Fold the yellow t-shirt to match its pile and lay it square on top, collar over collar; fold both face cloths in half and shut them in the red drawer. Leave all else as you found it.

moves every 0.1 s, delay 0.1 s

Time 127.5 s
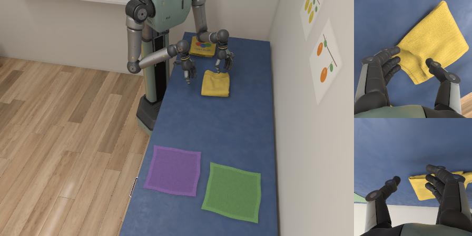C550 R523797582527594479531512594055t500463645i523536646m500536647r477536647e429785599 L580797607512597478418498443056t500538645i523465647m500464647r477465647e548788692

R483502478499500501500 L495500491502513496500
R483503478 L496499490502513496500
R483503477499500501500 L496499490503513496500
R484503478500500502500 L495500491503514496500
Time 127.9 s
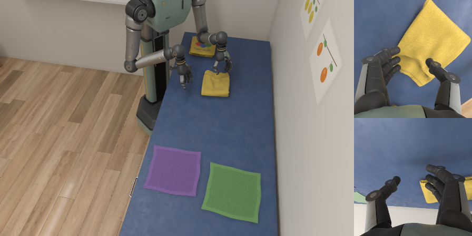C550 R516799572526594478531513594055t500463645i523536646m500536647r477536647e424785601 L578797602514597479408505461056t500538645i523465647m500464647r477465647e548787688

R484503478 L495499490502515497500
R484504479499501501500 L496499490502515498500i500499500
R485504480 L495500490503516498500
R486503480499500501500 L495500489503516498500
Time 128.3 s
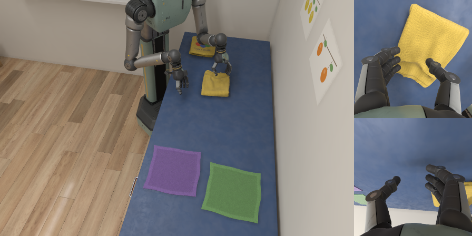C550 R510800561524595478531514594055t500463645i523536646m500536647r477536647e424786606 L577797598514597481402510483056t500538645i523465647m500464647r477465647e548787683

R487502481499500502500 L495500488503516499500
R488502483e501499498 L495500488503516499500m500499500r500499500
R490502486e501500498 L495500488503516498500
R491501488499500501500e502500499 L495500488503516498500
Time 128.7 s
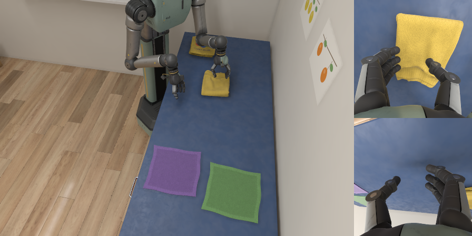C550 R504802553522595477531516594055t500463645i523536646m500536647r477536647e425787608 L575798592511598483401512508056t500538645i523464647m500464647r477464647e546785677

R493501490e503501500 L494501489503516498500
R493501490e504501500 L495500488503516498500t500501500i500499500m500499500r500499500
R494502490500501501500e505501500 L495501488503516499500
R494501491 L495501489503516499500
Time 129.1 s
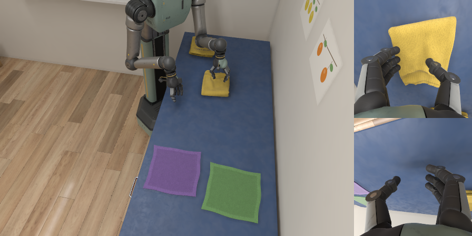C550 R501803547521595476531516594055t500463645i523536646m500536647r477536647e426787609 L572798586509598485406514532056t500538645i523464647m500464647r477464647e544784671

R495501492500500501500 L494501489503516498500
R496500494 L494501489503516498500i500499500r500499500
R497500496 L495501489503517498500
R498500498 L496501489503516498500
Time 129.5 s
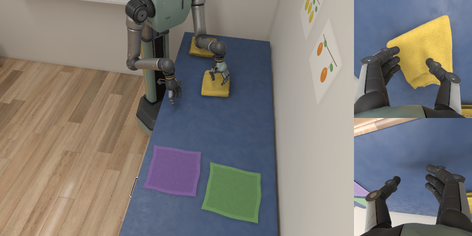C550 R499804543520595476531517593055t500463645i523536646m500536647r477536647e428787609 L570799581508599489417513555057t500538645i523463647m500463647r477463647e543782665

L495501490503516499500
L495501492502515499500
R500499501 L498500496501509499500e505498496
L499500499e510499500
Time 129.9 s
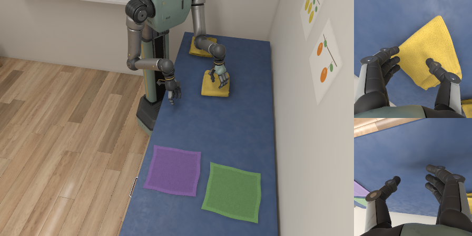C550 R499804542520595476532517593055t500463645i523536646m500536647r477536647e428787609 L568800576507599491433511574057t500538645i523463647m500463647r477463647e542780660

Le509499501
L499500499500505500500t500501500m500499500
L497501495501513500500e500496493
L496501492502517501500
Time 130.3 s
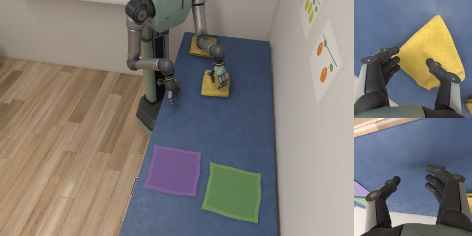C550 R499804542520595476532517593055t500463645i523536646m500536647r477536647e428787609 L568801575507599492438511578058t500538645i523463647m500463647r477463647e545780660

L496501491502518501500
L497501494502513500500
Le505498497
hold
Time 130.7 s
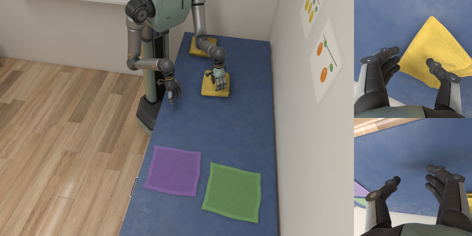C550 R499804542520595476532517593055t500463645i523536646m500536647r477536647e428787609 L567802572504600494458508590059t500539645i523463647m500463647r477463647e543778656

L500500501500503500500t500501500i500499500m500499500r500499500e507499500
L498502496501510501500e503496495
L498503493502516501500
L497502492502518501500
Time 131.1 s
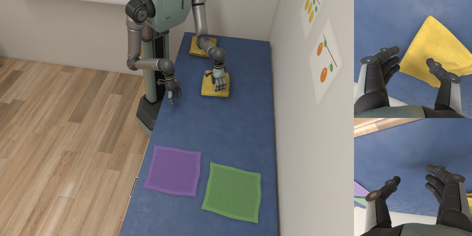C550 R499804542520595476532517593055t500463645i523536646m500536647r477536647e428787609 L566802571503600494465506593059t500539645i523462647m500462647r477462647e546777656

L497501495501514500500
L498500499501507500500e502498497
L499500501500502500500
L500500500500502500500t500501500i500499500m500499500r500499500e507498499
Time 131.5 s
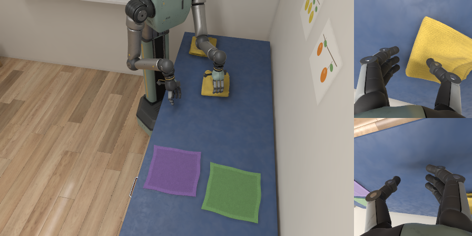C550 R499804542520595476532517593055t500463645i523536646m500536647r477536647e428787609 L565803568502600496484504599060t500539645i523462647m500462647r477462647e545775653

L499501498501508500500e505496495
L498502495502515500500
L496503494502518501500
L497503495502516501500
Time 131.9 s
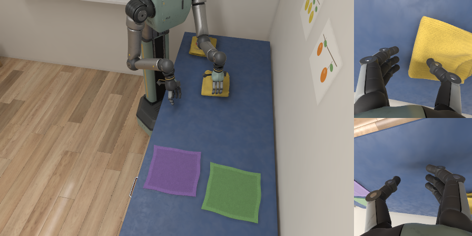C550 R499804542520595476532517593055t500463645i523536646m500536647r477536647e428787609 L565804567501600498496502600061t500540645i523462647m500461647r477462647e546774651

L498501497501509500500
L500499500500503500500
hold
hold
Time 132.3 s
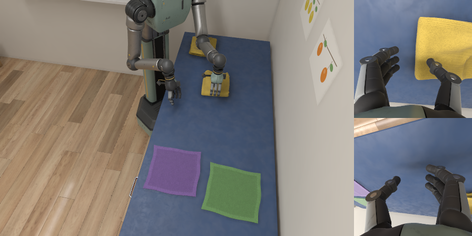C550 R499804542520595476532517593055t500463645i523536646m500536647r477536647e428787609 L564805565500600500512500599061t500540645i523462647m500461647r477462647e544773649

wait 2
L501500502
R500499501
L501499502
hold
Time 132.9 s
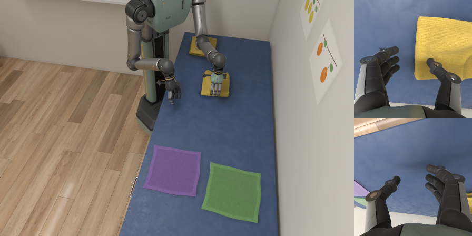C550 R499804542520595476532517593055t500463645i523536646m500536647r477536647e428787609 L564805565500600500512500599061t500540645i523462647m500461647r477462647e544773649

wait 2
L501500502
L501502504
L501503505
L501503505
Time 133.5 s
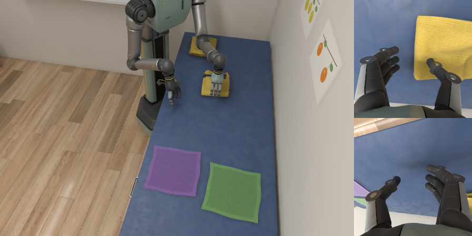C550 R499804542520595476532517593055t500463645i523536646m500536647r477536647e428787609 L564806566500600500512500599061t500540645i523462647m500461647r477462647e544773650

L501503505
L500503505
L500503505
L500504505
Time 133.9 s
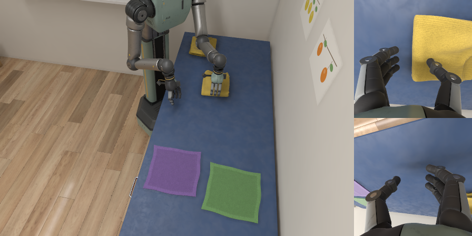C550 R499804542520595476532517593055t500463645i523536646m500536647r477536647e428787609 L565807567500600500512500599061t500540645i523462647m500461647r477462647e544775651

L501504505
L501504504
L500504503
L500505503
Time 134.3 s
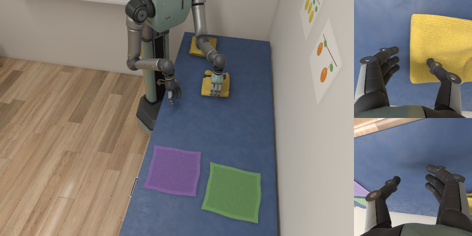C550 R499804542520595476532517593055t500463645i523536646m500536647r477536647e428787609 L565809569500600500512500599061t500540645i523462647m500461647r477462647e544776653

L500505502
L500505502
L500505501
L500505501500499499500
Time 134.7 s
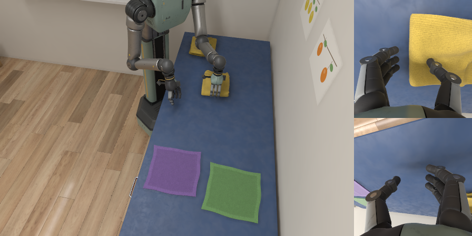C550 R499804542520595476532517593055t500463645i523536646m500536647r477536647e428787609 L565812569500600500512500599061t500540645i523462647m500461647r477462647e544776654

L500504501
L501504501
L501505502
L500505502
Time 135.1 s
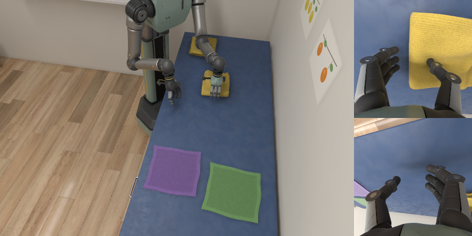C550 R499804542520595476532517593055t500463645i523536646m500536647r477536647e428787609 L565814569501600500511500599061t500540645i523462647m500461647r477462647e544777654

L500505501
L500505501
L500505501
L500505501
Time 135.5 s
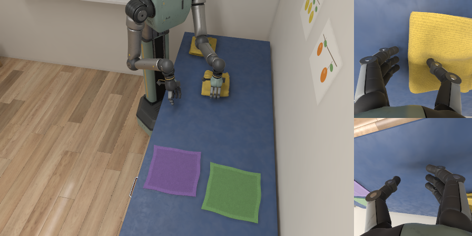C550 R499804542520595476532517593055t500463645i523536646m500536647r477536647e428787609 L565817569501600500511500599061t500540645i523462647m500461647r477462647e543777655

L500505501
L500505501
L500499501
hold
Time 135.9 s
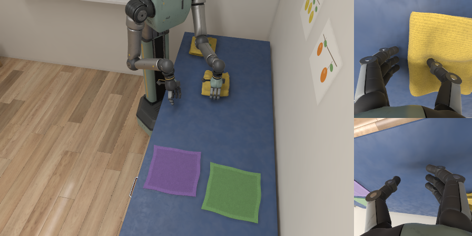C550 R499804542520595476532517593055t500463645i523536646m500536647r477536647e428787609 L565818569501600500511499599061t500541645i523462647m500461647r477462647e543777655

hold
hold
Lt500500499
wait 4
Lt500500501
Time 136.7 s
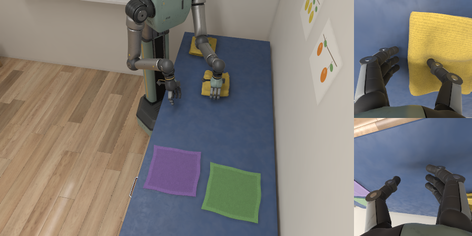C550 R499804542520595476532517593055t500463645i523536646m500536647r477536647e428787609 L565818569501600500511500599062t500541645i523462647m500461647r477462647e543777655

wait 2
L500500502t500499500i500501500m500501500r500501500
L500501502t500495500i500502500m500502500r500502500
L500501502t500499500i500501500m500501500r500501500
L501500502
Lt500494500i500503500m500503500r500503500
L500501502t500499500i500501500m500501500r500501500
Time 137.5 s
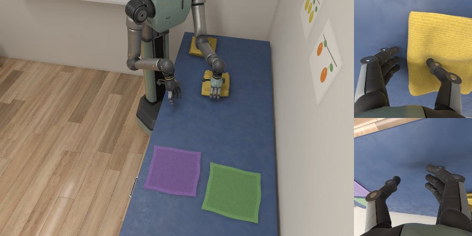C550 R499804542520595476532517593055t500463645i523536646m500536647r477536647e428787609 L565818570501600500511500599059t500539645i523463647m500462647r477463647e543777655

Lt500498500i500501500m500501500r500501500
L500500501t500492499i500504499m500504499r500504499
Lt500497500i500503500m500503500r500503500
L500500501t500497500i500502500m500501500r500501500
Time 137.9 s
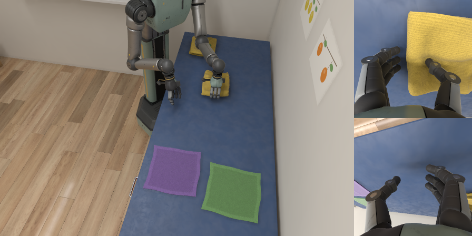C550 R499804542520595476532517593055t500463645i523536646m500536647r477536647e428787609 L565818570501600500511499599052t500536644i523466646m500465646r477466646e543777655

Lt500492499i500504500m500504500r500504500
Lt500499500i500501500m500500501r500501500
L500501502t500496500i500502500m500503500r500503500
Lt500500501m500501500r500501500
L500500502t500498500
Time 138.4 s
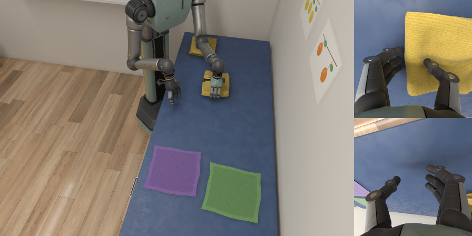C550 R499804542520595476532517593055t500463645i523536646m500536647r477536647e428787609 L565818570501600500511500599048t500533644i523468646m500467647r477468646e543777656

Lt500493499i500504500m500504500r500504500
Lt500498500i500503500m500503500r500503500
Lt500498500i500501500m500501500r500501500
Lt500494499i500503499m500503499r500503499
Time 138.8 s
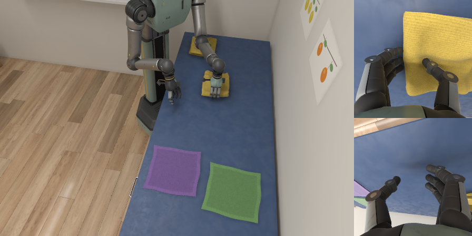C550 R499804542520595476532517593055t500463645i523536646m500536647r477536647e428787609 L565818570501600500511500599042t500530644i523471646m500471647r477471646e543777656

Lt500490498i500505499m500505499r500504499
L500500502t500486497i500507499m500507499r500506499
Lt500487497i500507499m500507499r500507499
L501500502t500489497i500506499m500506499r500507499
Lt500492498i500506499m500505499r500506499
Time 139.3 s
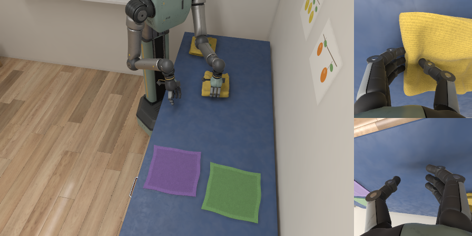C550 R499804542520595476532517593055t500463645i523536646m500536647r477536647e428787609 L565818571501600500511500599025t500520642i523477645m500477645r477477645e543778656

L500500502t500497500i500504500m500503500r500503500
L500500501t500501502i500501501m500501501r500501501
L500501501t500503502
Lt500503502
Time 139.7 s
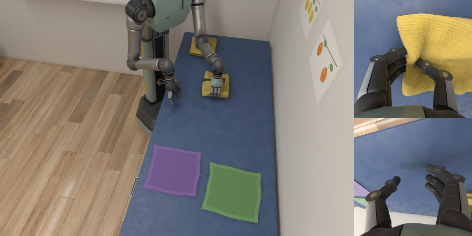C550 R499804542520595476532517593055t500463645i523536646m500536647r477536647e428787609 L565818571501600500511500599017t500515642i523481646m500481646r477481645e543778657

Lt500503502
Lt500503502
Lr500500501
Lt500504502i500499501m500499501r500499501
L500501503i500500501m500500501r500500501
Lt500505502
L501501503t500502501i500503500m500503500r500503500
L501501503t500499500i500502499m500502499r500502499
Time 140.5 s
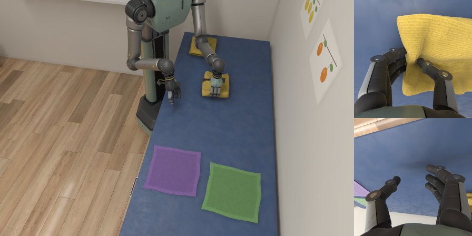C550 R499804542520595476532517593055t500463645i523536646m500536647r477536647e428787609 L565818571501600500511500599019t500517644i523480647m500480647r477480647e543778657

L500501503t500494498i500505498m500504498r500505498
Lt500491497i500506498m500505498r500506498
Lt500489496i500507498m500506498r500506498
L500500502r500505499
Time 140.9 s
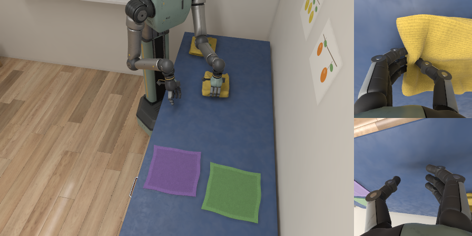C550 R499804542520595476532517593055t500463645i523536646m500536647r477536647e428787609 L565818572501600500511500599012t500514643i523484646m500484645r477484646e543778657

Lt500492497i500505499m500505499r500505499
L500500502t500493498i500505499
Lt500493498m500505499r500505499
L500501502
Lt500492498i500505499m500506499r500505499
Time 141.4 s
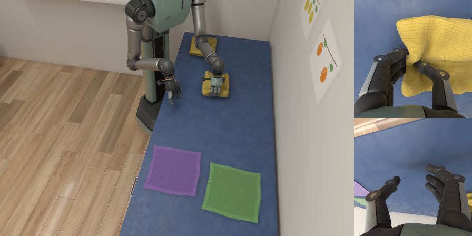C550 R499804542520595476532517593055t500463645i523536646m500536647r477536647e428787609 L565819572501600500511500599005t500509642i523487645m500486645r477488645e543778657

Lt500492497
Lm500507498
Lt500492496i500506498r500505498
L501501502m500507498
hold
L500500502
Lt500492497
L500501502
Lm500507498
Lr500505499
Lt500491496
hold
Li500505498m500508497
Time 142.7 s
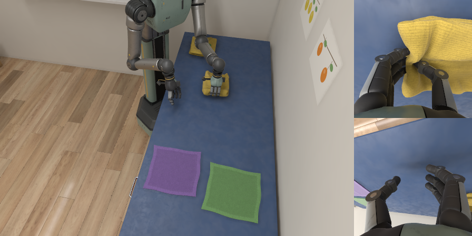C550 R499804542520595476532517593055t500463645i523536646m500536647r477536647e428787609 L565818572501600500511500599004t500508642i523489645m500487646r477490645e543779658

Lr500505498
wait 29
L500499501
hold
L500498502499500500500
L500496503498501500500
L500493503498501500500
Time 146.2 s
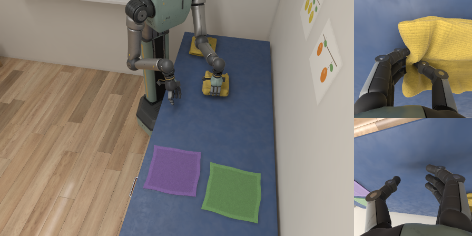C550 R499804542520595476532517593055t500463645i523536646m500536647r477536647e428787609 L565818572501600499511500599004t500508642i523489645m500487646r477490645e543779658

L500491503498500500500
L500490504498500499500
L500489504498500499500
L500488504497500499500
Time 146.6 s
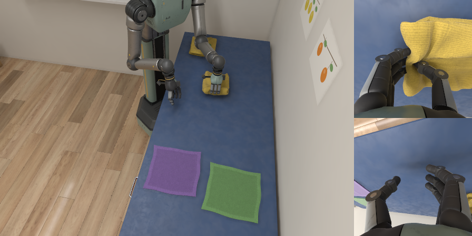C550 R499804542520595476532517593055t500463645i523536646m500536647r477536647e428787609 L565815573501600497511503599004t500508642i523490645m500487646r477491645e543780660

L501488505496500499500i500504499
L501488506495500499500
L500488507494500500500
L500487508493500499500
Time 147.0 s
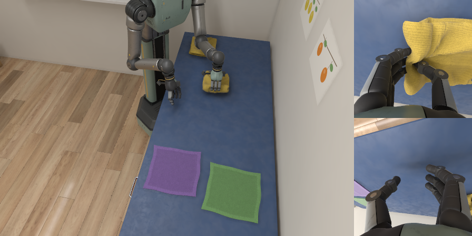C550 R499804542520595476532517593055t500463645i523536646m500536647r477536647e428787609 L565810575503600491512509599004t500508642i523491645m500487646r477491645e543781663

L501487509493500499500
L501487509494500499500
L501488509494500499500
L501488508495500499500
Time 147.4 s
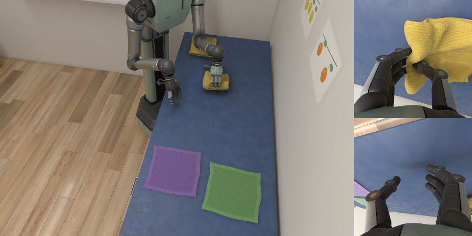C550 R499804542520595476532517593055t500463645i523536646m500536647r477536647e428787609 L566804578504598481512518598003t500508642i523491645m500487646r477491645e541783668

L500491507496500500500
L500493506497500500500
hold
hold
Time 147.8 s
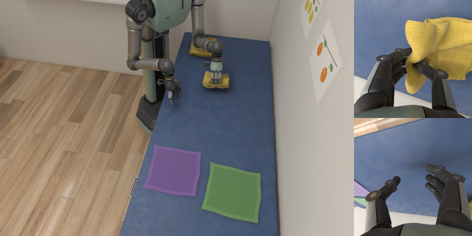C550 R499804542520595476532517593055t500463645i523536646m500536647r477536647e428787609 L566801580505597475512525596003t500508642i523491645m500486646r477491645e539785672

hold
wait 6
R500498501 L500498501
R500495501e501496499 L500494501e501496500
R500490501e501490500 L500489501e501490500
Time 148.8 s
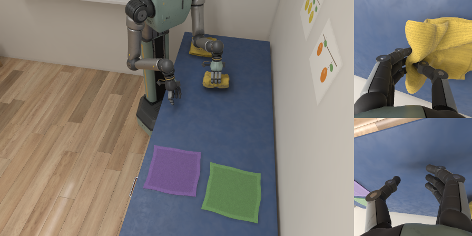C550 R499804542520595476532517593055t500463645i523536646m500536647r477536647e428787609 L566800580505597475512524596003t500508642i523491645m500486646r477491645e540785672

R500484501e501484500 L500484501e500484500
R500479502e501481500 L500480501e500481500
R500475501e501479498 L500475501e500479499
R500473501e501478496 L500473502e501478498
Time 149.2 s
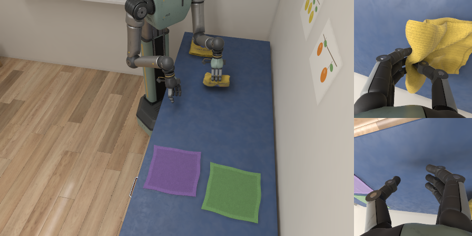C550 R499797542520595476532517593055t500463645i523536646m500536647r477536647e428781609 L566794580505597475512525596003t500508642i523491645m500486646r477491645e540779672

R500475501e501478497 L500475501e500478499
R500478501e501479500 L500479501e500479500
R500479501e501480500 L500479501e500479500
R500479501e501480500 L500478501e500479500
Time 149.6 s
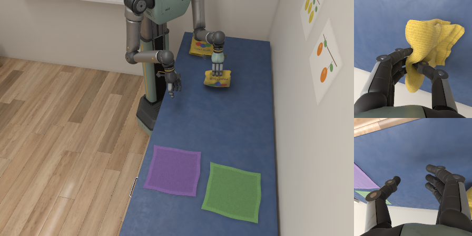C550 R499787542520595476531517593055t500463645i523536646m500536647r477536647e428772608 L566783580505597475512525596003t500508642i523492645m500486646r477491645e540769671

R500478501e501479499 L500477501e500479499
R500478501e501479499 L500478501e500479500
R500478501e501480500 L500479501i500503499e500479500
R499478502e501480500 L500478502e500479500
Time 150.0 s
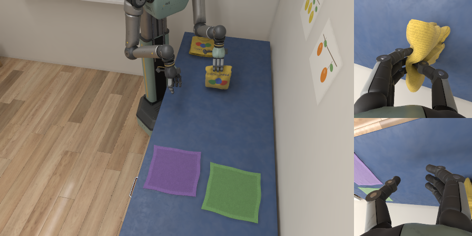C550 R499777542520595476532517593055t500463645i523536646m500536647r477536647e428763608 L566774580505597475512525596003t500508642i523492645m500486646r477491645e540760671

R499478502e501480500 L500478502e500479500
R500480501e501480500 L500480501e500480500
R500479501e501479499 L499479501e500479500
R500479501e501479499 L500478501e500479500
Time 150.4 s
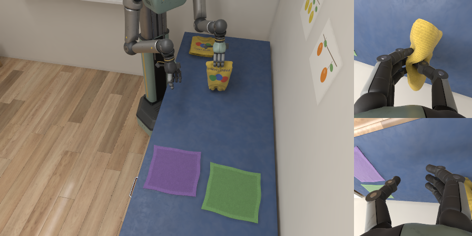C550 R499768542520595476531517593055t500463645i523536646m500536647r477536647e428754608 L566765580505597475512525596003t500508642i523492645m500486646r477491645e540751671

R500479501e501480500 L500479501e500480500
R500479502e502480500 L500479501e499480500
R500481502e501480501 L500481502e499480500
R500485501e501481503 L500485502e499481502
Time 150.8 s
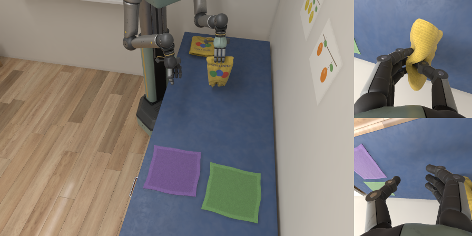C550 R499759542520595476531517593055t500463645i523536646m500536647r477536647e428744608 L566756580505597475512525596003t500508642i523492645m500486646r477491645e540742671

R500490501e502486503 L500490501e499486502
hold
hold
hold
